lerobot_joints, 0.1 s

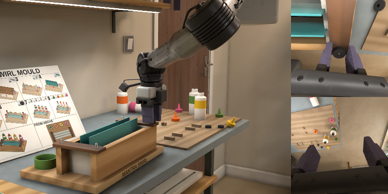R joints 32 131 -38 130 118 -70 40, 250 -500 516, 0 0 -100, -49 -87 0, 94. L joints 40 59 -82 119 50 -73 30, 333 275 122, -1 0 -100, -56 -83 1, 31. Torso joints 740. Base. Camera 307 1485 388, 4 -99 -16, -100 -4 0
{"right_j1.pos": 31.6, "right_j2.pos": 131.1, "right_j3.pos": -38.1, "right_j4.pos": 129.8, "right_j5.pos": 117.9, "right_j6.pos": -69.8, "right_j7.pos": 39.9, "right_grip.pos": 100, "left_j1.pos": 39.7, "left_j2.pos": 59.1, "left_j3.pos": -81.9, "left_j4.pos": 119.1, "left_j5.pos": 50.1, "left_j6.pos": -73.0, "left_j7.pos": 30.3, "left_grip.pos": 33, "t1.pos": 739.8, "forward.pos": 0.0, "left.pos": 0.0, "turn_left.pos": 0.0}

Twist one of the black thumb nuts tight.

{"right_j1.pos": 31.6, "right_j2.pos": 131.1, "right_j3.pos": -38.1, "right_j4.pos": 129.8, "right_j5.pos": 117.9, "right_j6.pos": -69.8, "right_j7.pos": 39.9, "right_grip.pos": 100, "left_j1.pos": 35.4, "left_j2.pos": 58.8, "left_j3.pos": -76.9, "left_j4.pos": 119.2, "left_j5.pos": 48.9, "left_j6.pos": -74.2, "left_j7.pos": 54.3, "left_grip.pos": 33, "t1.pos": 739.8, "forward.pos": -0.1, "left.pos": -0.2, "turn_left.pos": 0.0}
